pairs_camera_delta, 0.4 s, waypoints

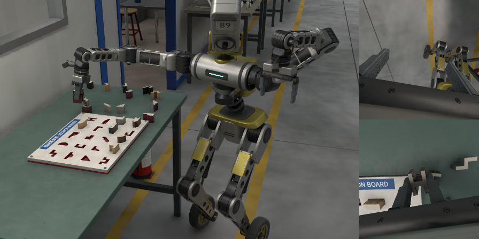R -487 -115 2134, -21 87 44, 11 -43 90, 29. L 356 -86 1620, 1 91 42, -80 -25 55, 110. Base. Camera 907, -1 -91 -42

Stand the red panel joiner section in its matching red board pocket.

R: position x=+60 y=+40 z=-60 rotation rx=-0.1 ry=+8.8 rz=+3.9 grip=-28 | L: position x=+0 y=+0 z=+0
